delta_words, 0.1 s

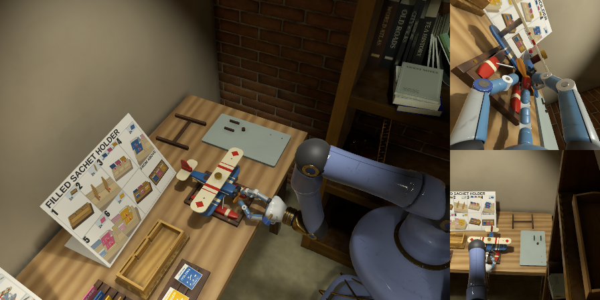R 21 1004 696, -87 1 49, 42 -50 76, 27, tips 0 -21 146, 19 11 146, -19 11 146. Base. Camera 1075, -3 74 67, 100 5 0

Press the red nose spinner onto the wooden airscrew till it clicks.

R right 16 up 3 near 9 tipright 1 open 9t500493500i505503500m494502500 B500500500
